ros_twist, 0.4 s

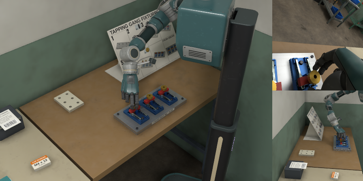R 307 20 85, -1 4 -100, -41 91 4, 36, tips 15 22 124, 24 72 125, 6 72 125, -10 40 64, -21 39 59. Base. Camera -168 1181 1159, 29 -73 -62, -93 -37 0

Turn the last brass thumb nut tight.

twist: {linear: {x: 0.001, y: 0.008, z: -0.003}, angular: {x: 0.00, y: 0.00, z: 2.11}}
gripper: {position: 0.035}
thumb: {thumb_x: 0.000, thumb_y: 0.000, thumb_z: 0.000}
index: {index_x: 0.000, index_y: 0.000, index_z: 0.000}
middle: {middle_x: 0.000, middle_y: 0.000, middle_z: 0.000}
ring: {ring_x: 0.000, ring_y: 0.000, ring_z: 0.000}
little: {little_x: 0.000, little_y: 0.000, little_z: 0.000}
cmd_vel: {linear: {x: 0.000, y: 0.000}, angular: {z: 0.000}}
